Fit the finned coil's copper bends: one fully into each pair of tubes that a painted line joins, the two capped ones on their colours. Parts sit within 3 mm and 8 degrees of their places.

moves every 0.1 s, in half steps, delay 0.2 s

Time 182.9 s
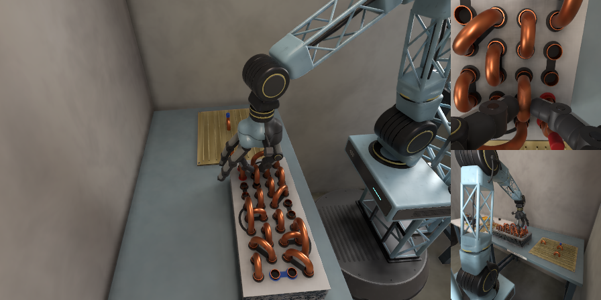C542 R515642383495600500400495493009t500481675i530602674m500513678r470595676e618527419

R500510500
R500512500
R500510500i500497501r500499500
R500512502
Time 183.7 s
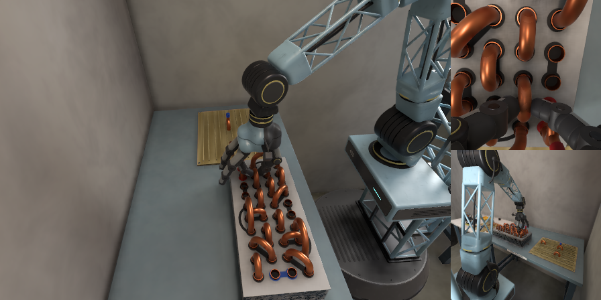C542 R514646383495600500400495493008t500482675i530597675m500513678r470594676e616527418

hold
R500504500t500513495m500480491
R498500500t500501500i500501500m500499500
R498498500t500499500m500501500
R500496502
R500484502t500500499
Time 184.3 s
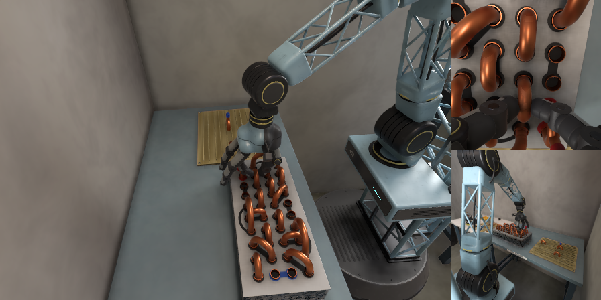C542 R514645383495600500400495493011t500480675i530596676m500515678r470594676e616527418

R500466504t500499499i500501499m500501499r500502499
R497440512t500495500i500503498m500505500r500504498
R492422530t500491501i500514492m500511500r500517491
R482436561t500491501i500520488m500511500r500520489
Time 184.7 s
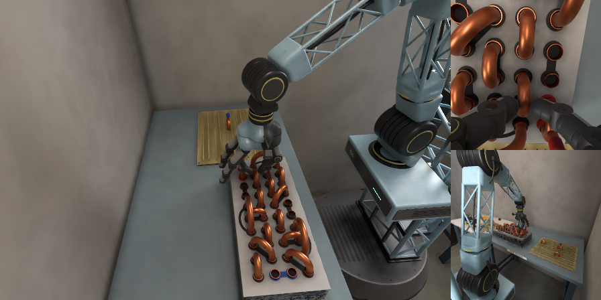C542 R514642383495600500400495493012t500480675i530596676m500515678r470594676e617527419

R474464588i500520487m500508500r500517490
R469498606500500500500t500497500i500514489r500515489
R469518610500500502500t500499500i500510492r500511492
R469532608i500507494
